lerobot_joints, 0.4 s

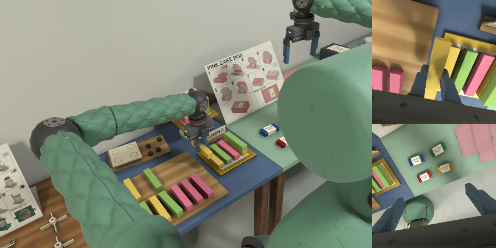R joints 104 62 -92 95 -83 99 -146, 791 -463 1142, 0 0 -100, 0 -100 0, 110. L joints 94 23 -107 94 92 -74 82, 787 -24 875, 0 0 -100, 20 -98 0, 23. Torso joints 652. Camera -81 269 1642, 79 -22 -58, -35 -93 -12
{"right_j1.pos": 104.0, "right_j2.pos": 62.1, "right_j3.pos": -91.9, "right_j4.pos": 95.4, "right_j5.pos": -82.8, "right_j6.pos": 99.1, "right_j7.pos": -146.2, "right_grip.pos": 100, "left_j1.pos": 93.9, "left_j2.pos": 22.9, "left_j3.pos": -107.1, "left_j4.pos": 94.4, "left_j5.pos": 91.9, "left_j6.pos": -74.0, "left_j7.pos": 82.3, "left_grip.pos": 21, "t1.pos": 652.4}

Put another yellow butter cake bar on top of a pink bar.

{"right_j1.pos": 103.7, "right_j2.pos": 62.2, "right_j3.pos": -92.0, "right_j4.pos": 95.7, "right_j5.pos": -83.0, "right_j6.pos": 98.6, "right_j7.pos": -146.1, "right_grip.pos": 100, "left_j1.pos": 91.7, "left_j2.pos": 13.5, "left_j3.pos": -105.5, "left_j4.pos": 87.1, "left_j5.pos": 92.0, "left_j6.pos": -74.5, "left_j7.pos": 84.1, "left_grip.pos": 20, "t1.pos": 658.9}
